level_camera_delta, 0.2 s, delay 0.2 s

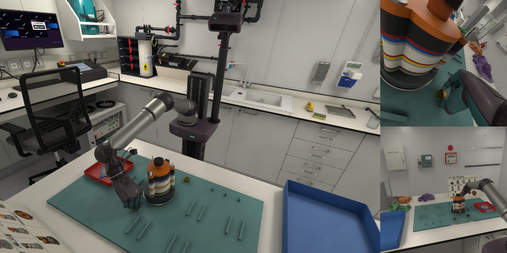R -183 632 496, 0 100 0, 82 0 -58, 9, tips 15 30 124, 15 65 125, 7 44 64, -10 41 57, -22 41 52. Base. Camera 661, 3 47 88, 100 -6 0

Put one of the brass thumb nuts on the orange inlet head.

R500445500500500500491t501514496i502486496m500501499r499503498l500500500 B500500500
